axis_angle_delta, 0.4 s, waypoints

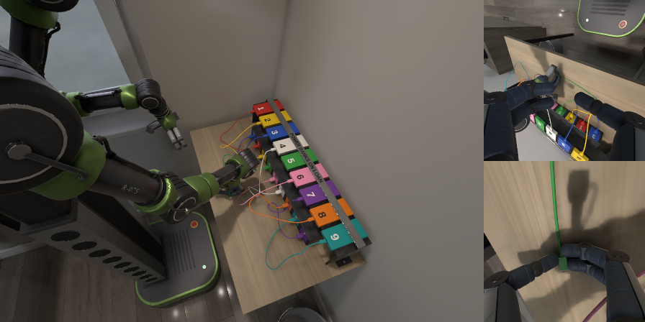R 367 0 -1, 0 0 -100, 100 -9 0, 6, tips 0 -16 127, 12 4 130, -12 11 130. L 230 155 199, 24 -53 -81, 0 84 -55, 25, tips 0 22 129, 12 -21 130, -12 -21 131. Base. Camera 254 -455 910, 20 54 -82, 94 -33 1

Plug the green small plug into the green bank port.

right position: 0.0 -0.1 0.6; rotation: -0.99 0.01 0.10 0.2; gripper: 0.0; thumb: 0.0 0.2 0.0; index: 0.0 -0.3 -0.1; middle: 0.0 -0.2 -0.1
left position: 0.1 0.0 0.0; thumb: 0.0 0.0 0.0; index: 0.0 0.0 0.0; middle: 0.0 0.1 0.0
base: 0.0 0.0 0.0
